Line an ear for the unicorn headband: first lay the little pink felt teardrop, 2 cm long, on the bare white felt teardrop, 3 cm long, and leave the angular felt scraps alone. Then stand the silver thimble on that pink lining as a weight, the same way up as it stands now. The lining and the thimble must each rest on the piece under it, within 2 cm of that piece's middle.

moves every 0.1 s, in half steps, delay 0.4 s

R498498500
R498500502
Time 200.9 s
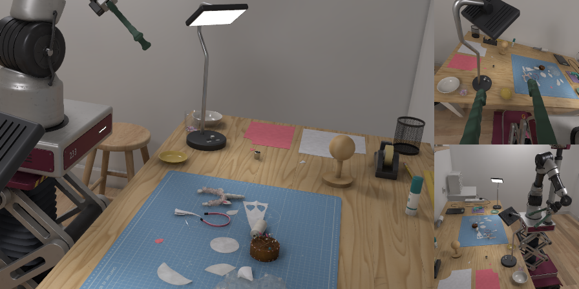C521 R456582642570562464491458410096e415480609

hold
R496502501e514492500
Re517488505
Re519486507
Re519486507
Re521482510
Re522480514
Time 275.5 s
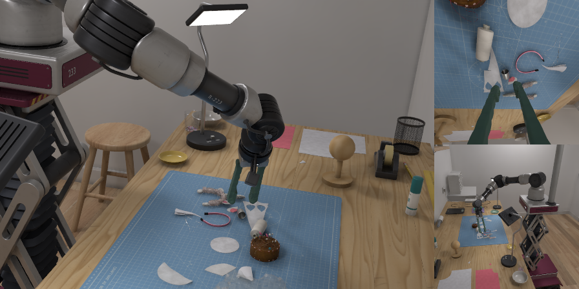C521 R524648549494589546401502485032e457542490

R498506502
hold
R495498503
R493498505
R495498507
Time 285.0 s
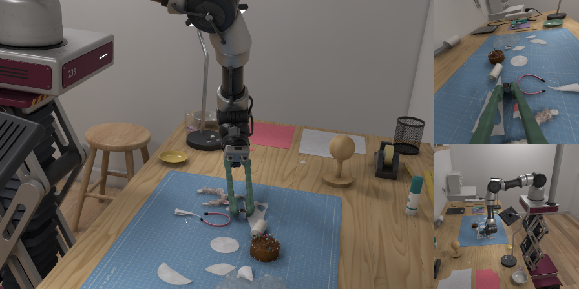C521 R524652541511557418401500487016e496536561

hold
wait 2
R498496500
R498494498504492501500
R499492494510486502500
R500492490514482502500
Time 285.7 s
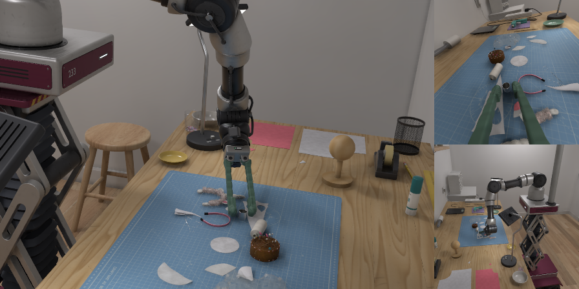C521 R524652541511557418401500487026e496536561

R502496488513480504500
R502498490515478505500
R502500490515478505500
R500500490511482504500
R499498492508488503500
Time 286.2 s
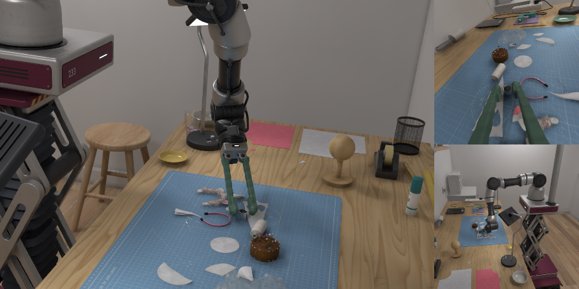C521 R525651539519563425403500476026e496531557

R498498498506494501500
hold
R498498500500498500500e498520489
Re501516494
R496500499
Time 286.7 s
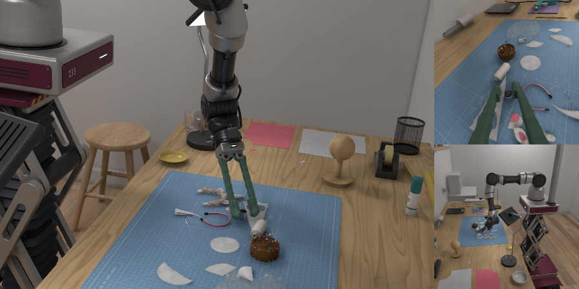C521 R526651537527571436408500461026e495523549

hold
hold
R496498499
hold
R496498499
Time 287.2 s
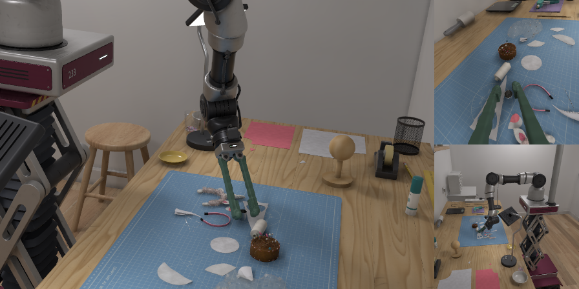C521 R526651537528572436409500459026e495523547

hold
hold
R496498499500500500495
hold
hold
hold
R496500501500500500494
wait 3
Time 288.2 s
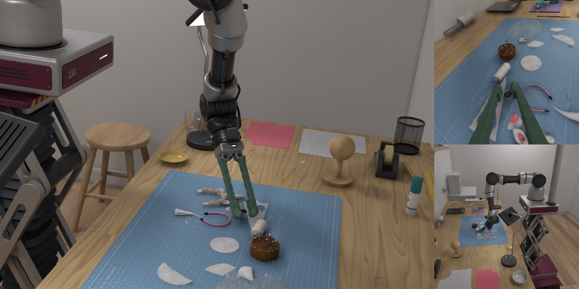C521 R526651537528572436409500460021e495523547

R496498499500500500494
hold
hold
hold
hold
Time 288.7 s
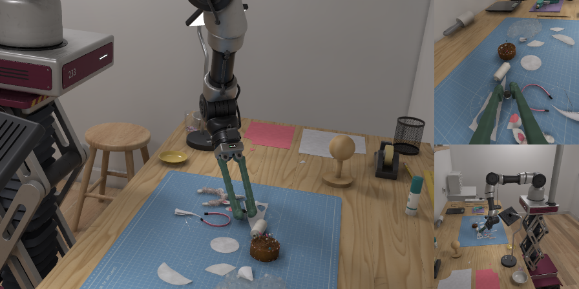C521 R526651537528572437409500459014e495523547

hold
R495496503
R492490509
R487490516
R484496524
R483500526
R486504522
R487506514
R490502508
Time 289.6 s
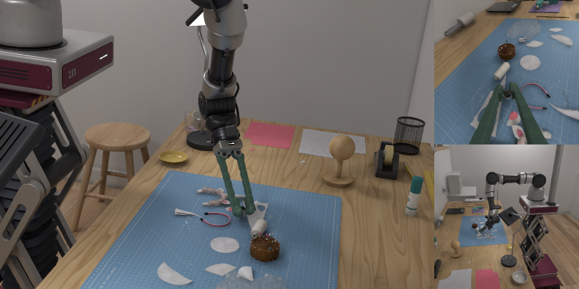C521 R525650538528572437409500459013e495522548

R495498507
R495498505
R495498505
R493498505
hold
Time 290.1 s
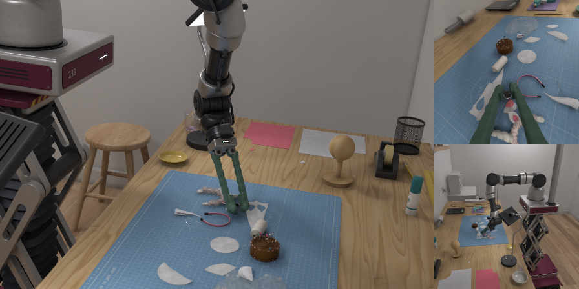C521 R522651543528572437409500459013e496524551

R495498503
hold
hold
hold
R498496498
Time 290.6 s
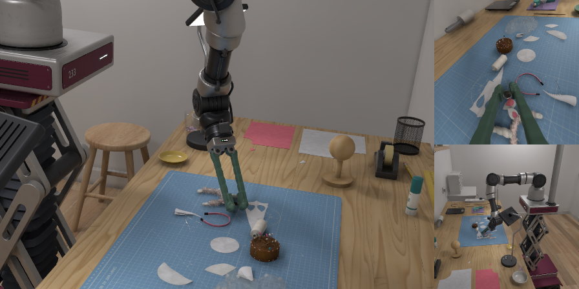C521 R521651544528572437409500459013e496524552

R498492498
R498488498
R498488500e498506487
R496492499e501512492
R496496499
hold
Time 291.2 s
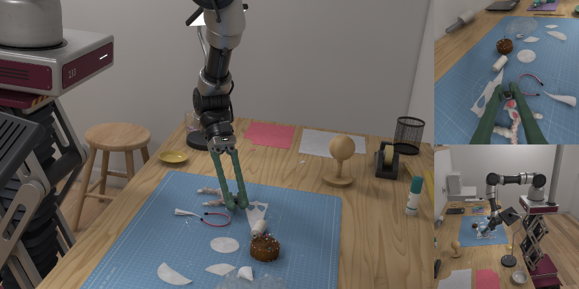C521 R522650544528572437409500459013e496523552

hold
hold
R493498507
R487498514
R487500516
R487500514
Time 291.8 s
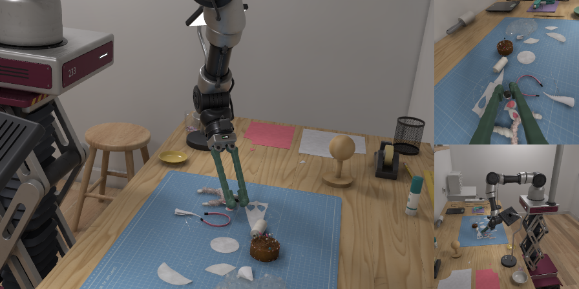C521 R522649544528572437409500459013e496522551

R490504510
R493508505
hold
hold
hold
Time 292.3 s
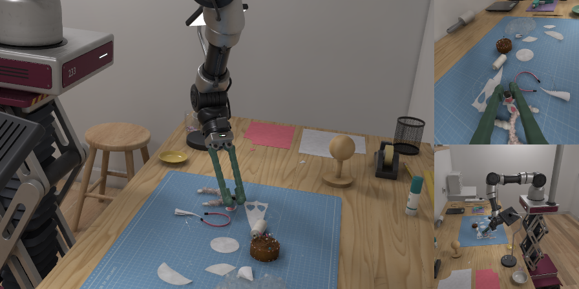C521 R520649547528572437409500459013e496522553

R498500500
hold
hold
R496500501500502500510
hold
